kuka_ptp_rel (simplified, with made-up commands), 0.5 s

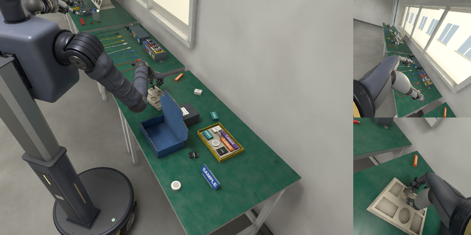R joints 17 21 -26 86 -2 -68 51, 573 -256 871, 0 -1 -100, 91 -41 0, 20, tips 15 29 124, 24 64 125, 6 65 125, -10 40 66, -22 39 60. L joints 54 48 -41 143 22 -93 124, 513 150 1319, 64 -58 -50, -72 -69 -11, 96, tips 15 12 123, 23 -106 124, 6 -106 125, -10 -40 67, -21 -39 60. Torso joints 858. Base. Camera -530 -760 1753, 68 22 -69, 32 -95 1

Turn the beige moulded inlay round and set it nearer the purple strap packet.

R: PTP_REL {A1 -0.71, A2 -2.59, A3 0.68, A4 -3.81, A5 -4.45, A6 0.59, A7 5.29}
R: GRIP(20.3)
